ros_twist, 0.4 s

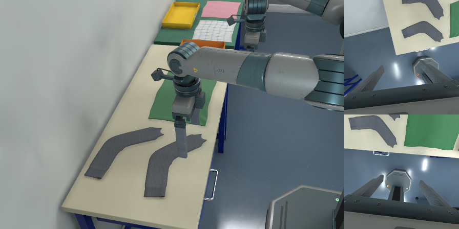R 442 -5 1187, 0 0 -100, 0 -100 0, 128. L 557 473 1240, 0 0 -100, 0 -100 0, 128. Base. Camera 343 1178 1949, 27 -72 -64, -95 -30 -6

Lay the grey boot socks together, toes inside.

right_twist: {linear: {x: -0.004, y: -0.004, z: 0.001}, angular: {x: 0.00, y: 0.00, z: 0.00}}
right_gripper: {position: 0.128}
left_twist: {linear: {x: -0.004, y: -0.004, z: 0.003}, angular: {x: 0.00, y: 0.00, z: 0.00}}
left_gripper: {position: 0.128}
cmd_vel: {linear: {x: 0.048, y: 0.026}, angular: {z: 0.014}}
